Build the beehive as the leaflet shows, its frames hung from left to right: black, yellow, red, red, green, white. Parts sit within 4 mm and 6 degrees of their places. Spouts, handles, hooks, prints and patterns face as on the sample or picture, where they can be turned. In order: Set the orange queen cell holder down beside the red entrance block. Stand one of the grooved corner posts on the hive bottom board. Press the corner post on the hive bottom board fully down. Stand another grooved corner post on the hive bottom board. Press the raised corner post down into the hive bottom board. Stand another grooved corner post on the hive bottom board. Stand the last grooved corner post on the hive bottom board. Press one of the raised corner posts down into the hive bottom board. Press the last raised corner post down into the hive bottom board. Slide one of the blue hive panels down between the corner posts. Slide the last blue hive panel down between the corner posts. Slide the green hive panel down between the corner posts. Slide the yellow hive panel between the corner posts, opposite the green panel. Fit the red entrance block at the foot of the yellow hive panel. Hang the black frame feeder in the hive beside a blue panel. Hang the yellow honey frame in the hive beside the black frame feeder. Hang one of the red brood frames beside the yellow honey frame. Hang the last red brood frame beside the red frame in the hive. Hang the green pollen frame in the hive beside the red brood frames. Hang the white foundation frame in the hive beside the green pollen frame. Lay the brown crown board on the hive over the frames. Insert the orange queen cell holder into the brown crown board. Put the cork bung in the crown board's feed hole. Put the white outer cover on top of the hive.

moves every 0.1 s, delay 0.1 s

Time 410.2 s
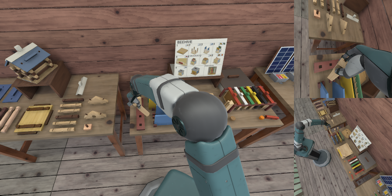C552 R488658360534593488430533563024t519529624i524568625m504567623e529554283 E540553

R496491487493473489500
R496491487493473490500
R496491487492472491500
R497491487492472491500
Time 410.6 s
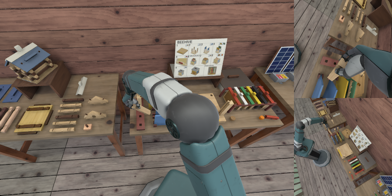C552 R487654355551586497418550528024t519529624i524568625m504567623e526556283 E540553

R498491487492472492500
R498490486491472493500
R498490486490472494500
R498491487490472494500
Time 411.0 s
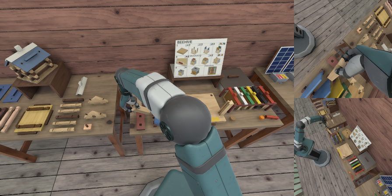C552 R487650350559580510421560488023t519529624i524568625m504567623e523557283 E540553

R499491487490472495500
R499490487489473496500
R499489486489473497500
R499490486488472497500
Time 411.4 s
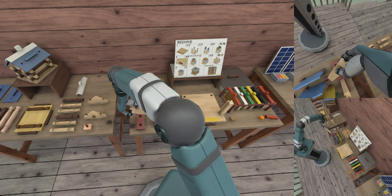C552 R486646345558578522438560450023t519529624i524568625m504567623e520558283 E540553

R499490487487472498500
R499490487486473499500
R499489487486474499500
R500489487485474500500
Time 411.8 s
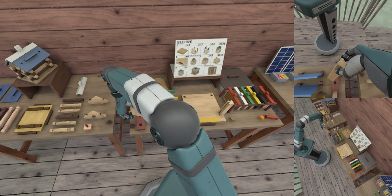C552 R485642340549582529466549420023t519529624i524568625m504567623e518559282 E540553

R500489488485474501500
R500489488484475502500
R499489488483475502500
R499490488483476503500
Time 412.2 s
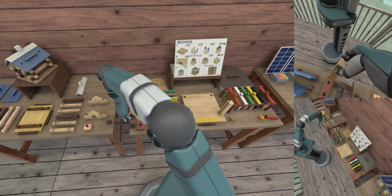C552 R485638335537589526499528404023t519529624i524568625m504567623e516560282 E540553

R499490489483478504500
R500490490484480504500
R500492492486484503500
R500495495490489502500
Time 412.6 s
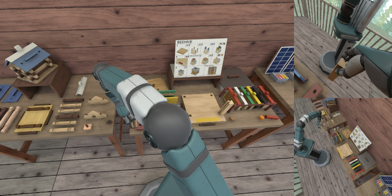C552 R484634330526596514528506404023t519529624i524568625m504567623e514562282 E540553

R500497497494494501500
hold
hold
hold
B500500499
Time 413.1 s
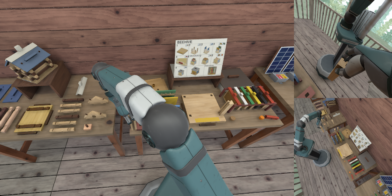C552 R484633329524597508536499407023t519529624i524568625m504567623e513563282 E540553

R500500500 B500500492
B500500479
B500500463
R502500501 B500500450
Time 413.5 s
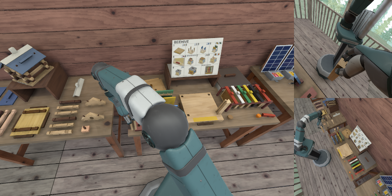C552 R484633329524597509536499407023t519529624i524568625m504567623e513563282 E540553

B500500439
B500500431
R501499500 B500500426
B501500424
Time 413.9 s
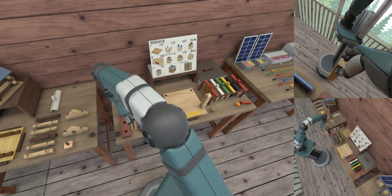C552 R484633329524597508535499406023t519529624i524568625m504567623e512563282 E540553

R501499500 B501500425
B501500430
B501500438
B501500449
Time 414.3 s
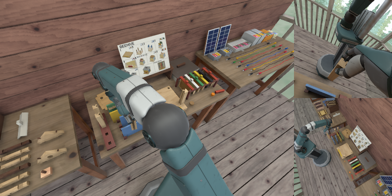C552 R485633329524597508535499406023t519529624i524568625m504567623e512563282 E540553

R499500499 B500500461
B500500476
B501500491
R498500499 B505500500
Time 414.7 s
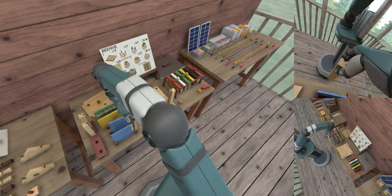C552 R484633329524597508535499406023t519529624i524568625m504567623e513563282 E540553

R499500499 B511500503
B519500503
B527500503
B534500503
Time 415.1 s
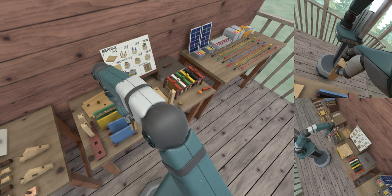C552 R484633329524597509535500407023t519529624i524568625m504567623e513563282 E540553

B540500504
B546500506
B552500508
B557500510
